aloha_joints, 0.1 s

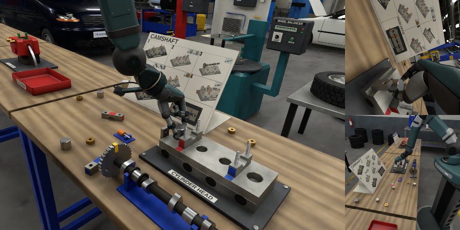R joints 51 45 122 -31 -39, 380 -412 944, -16 -42 -90, 94 -35 0, 16, tips 16 25 124, 15 68 125, 7 45 62. Torso joints 776. Base. Camera -202 -536 1279, 87 22 -45, 28 -96 7
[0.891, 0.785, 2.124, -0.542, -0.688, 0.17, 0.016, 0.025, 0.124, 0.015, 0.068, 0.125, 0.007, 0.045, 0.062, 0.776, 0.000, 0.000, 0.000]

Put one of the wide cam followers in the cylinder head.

[0.892, 0.812, 2.116, -0.561, -0.689, 0.01, 0.018, 0.046, 0.118, 0.018, 0.048, 0.119, 0.007, 0.045, 0.062, 0.776, 0.000, 0.000, 0.000]
